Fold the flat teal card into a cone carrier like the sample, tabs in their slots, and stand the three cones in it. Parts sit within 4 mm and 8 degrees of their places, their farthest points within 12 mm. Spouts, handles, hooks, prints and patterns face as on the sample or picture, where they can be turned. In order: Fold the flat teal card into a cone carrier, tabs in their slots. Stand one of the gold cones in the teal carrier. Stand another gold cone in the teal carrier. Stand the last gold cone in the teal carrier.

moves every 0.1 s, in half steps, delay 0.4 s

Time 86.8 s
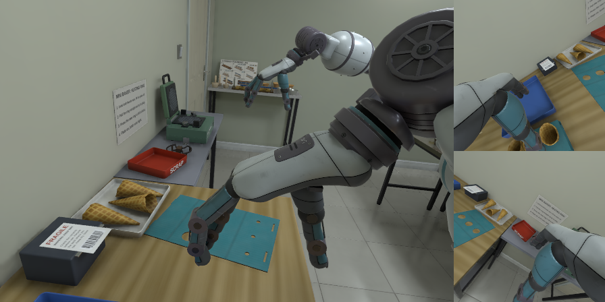C522 R541549492500600500400500508119t521486652i530630654m506630655e675518520 L514556317500600500600500492119t522514652i530370654m506370654e580551218

hold
R500502500 L500502500
Re500496500 Le502496498
Re502492502 Le505492497
Re502486502 L500500500e507488497
R500502500e502484502 L500502500e509486495
Re504482503 Le511482494
Re503480505 Le511480494
R500502500e503474505 Le513478494
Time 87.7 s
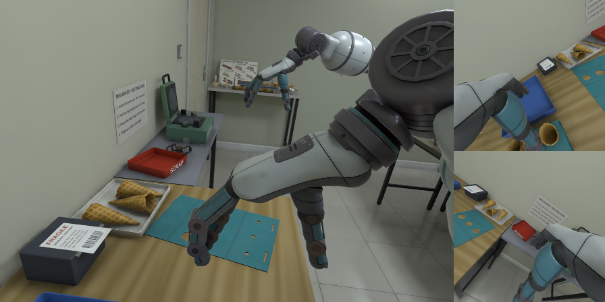C522 R541549492500600500400500508119t521486652i530630654m506630655e675517520 L514556317500600500600500492119t522514652i530370654m506370654e581551218

Re503472505 Le513476492
Re503472505 Le513474492
Re502474502 Le513474494
Re502474502 Le511476494
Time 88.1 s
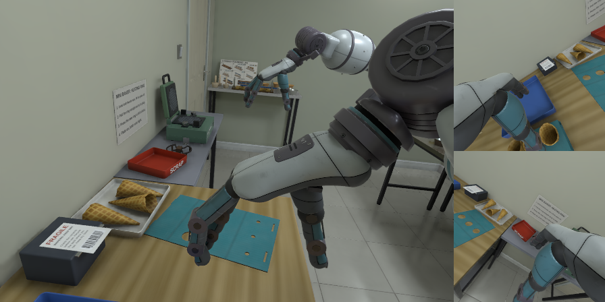C522 R541549492500600500400500508119t521486652i530630654m506630655e676513521 L514556317500600500600500492119t522514652i530370654m506370654e583547217

R500502500e502474502 Le511478496
Re502474502 Le511478496
R500498500e502478502 Le509478495
Re502482502 L500500500e507482497
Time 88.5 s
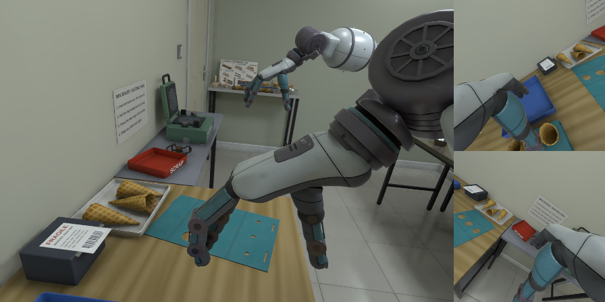C522 R541549492500600500400500508119t521486652i530630654m506630655e676507522 L514556317500600500600500492119t522514652i530370654m506370654e585541216

R500498500 L500498500e507488495
Le505494497
hold
L500496500
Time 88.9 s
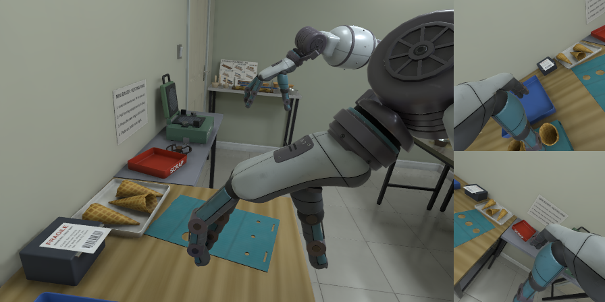C522 R541549492501600500400501508119t521486652i530630654m506630655e677502522 L514557317500600500600500491119t522514652i530370654m506370654e587537215

hold
hold
hold
hold
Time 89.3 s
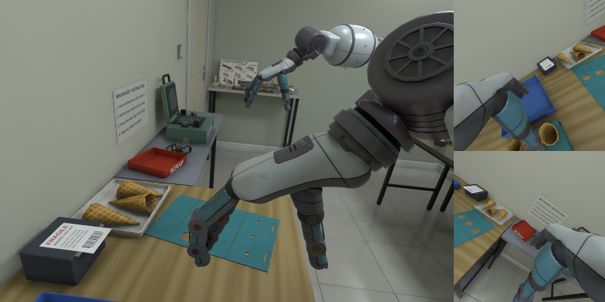C522 R541549492500600500400500508119t521486652i530630654m506630655e677500522 L514557317500600500600500491119t522514652i530370654m506370654e588535214

Rt518510503i501507497m500503500
Rt556543498i503521490m500517497
Rt573580477i506538476m500533491
Rt549604452i506538473m501544481
Rt501597444m501539476
